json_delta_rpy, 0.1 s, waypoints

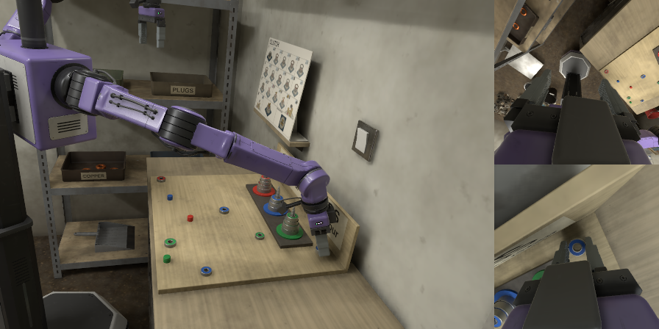R 383 -827 907, 19 -27 -94, -81 -59 0, 34. L 493 50 1316, 0 0 -100, 0 -100 0, 94. Base. Camera -412 -1122 1481, 74 54 -40, 62 -78 11

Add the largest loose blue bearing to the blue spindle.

{"right": {"position": {"x": 10.5, "y": 41.6, "z": 63.0}, "rotation": {"roll": 0.1, "pitch": 0.0, "yaw": 3.3}, "grip": 0.25}, "left": {"position": {"x": -0.9, "y": 0.5, "z": -0.2}, "rotation": {"roll": 0.0, "pitch": -0.1, "yaw": 0.0}}}
